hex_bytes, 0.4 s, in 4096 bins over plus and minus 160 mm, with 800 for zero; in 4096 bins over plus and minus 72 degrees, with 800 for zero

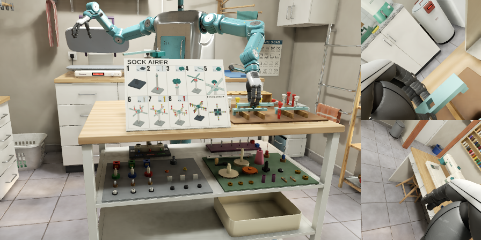R -658 -32 1927, 0 100 0, -59 0 -81, 96, tips 15 -12 123, 21 106 124, 4 106 125. L 323 247 1186, 0 100 0, -16 0 99, 19, tips 15 -29 124, 24 -63 126, 7 -63 126. Base. Camera 1208, 1 27 96, 100 -2 0

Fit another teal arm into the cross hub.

8008008008008008000008008008008008008008008008009E3ABA4247F37FD9B8F48800800800800800800800800800800800800
